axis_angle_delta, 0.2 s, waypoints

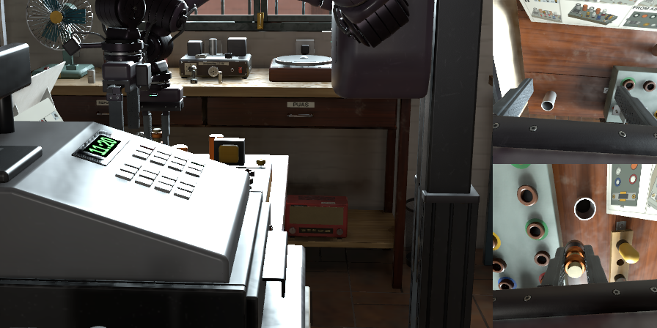R 511 41 165, -1 0 -100, 100 0 -1, 24. L 508 350 263, 0 0 -100, -2 -100 0, 110. Base. Camera 205 1701 561, 7 -96 -26, -100 -7 0

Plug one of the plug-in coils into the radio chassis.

right position: -3.4 3.3 -1.2; rotation: 0.71 0.62 0.34 0.2; gripper: 1.1
left position: 0.0 0.0 0.0
base: 0.0 0.0 0.0
